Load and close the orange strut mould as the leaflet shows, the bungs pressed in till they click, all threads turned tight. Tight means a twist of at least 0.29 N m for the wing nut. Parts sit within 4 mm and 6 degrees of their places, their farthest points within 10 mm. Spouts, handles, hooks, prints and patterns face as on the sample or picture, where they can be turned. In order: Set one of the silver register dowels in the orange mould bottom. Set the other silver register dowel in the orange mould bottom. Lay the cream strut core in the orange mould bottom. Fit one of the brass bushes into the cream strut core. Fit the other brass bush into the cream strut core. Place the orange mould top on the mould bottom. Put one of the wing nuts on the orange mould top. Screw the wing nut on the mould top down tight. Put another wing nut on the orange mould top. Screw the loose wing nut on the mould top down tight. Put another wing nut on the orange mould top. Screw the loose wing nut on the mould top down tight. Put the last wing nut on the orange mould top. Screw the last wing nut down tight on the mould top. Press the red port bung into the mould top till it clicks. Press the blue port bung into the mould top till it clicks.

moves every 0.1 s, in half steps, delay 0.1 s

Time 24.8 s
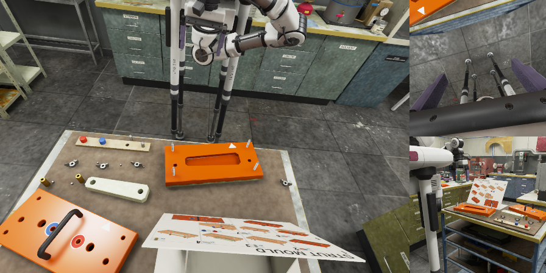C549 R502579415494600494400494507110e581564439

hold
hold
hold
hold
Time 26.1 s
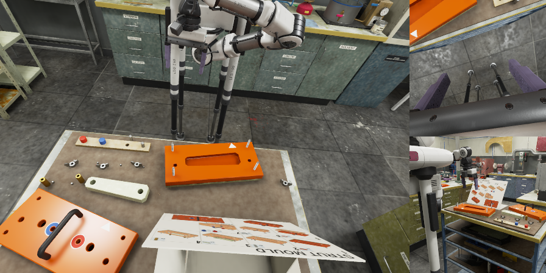C549 R488593404495598483401497514094e576562431

R420568445474514503460e453542405
R420568445473514505463e450548408
R420568445473514505500e448538425
R420568445473514505500e445546426
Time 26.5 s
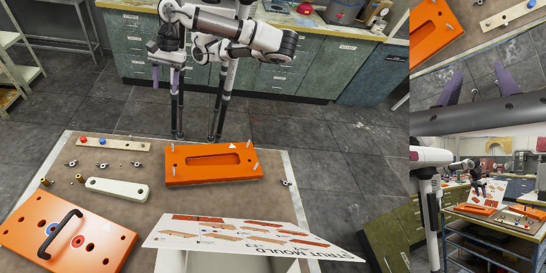C549 R472607393491594467403499523047e567568414

R421570447472514506500e444546434
R419570446474512507500e450536444
R423570448476512508500e450526457
R425568449479512507500e452530458
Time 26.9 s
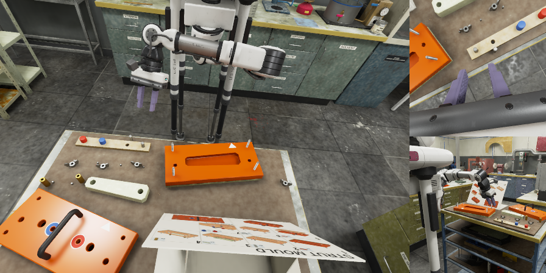C549 R456621382484586452405500531036e556575401

R433568455483510507500e453530463
R441562462487508507500
R460548473491504504500
R477536484
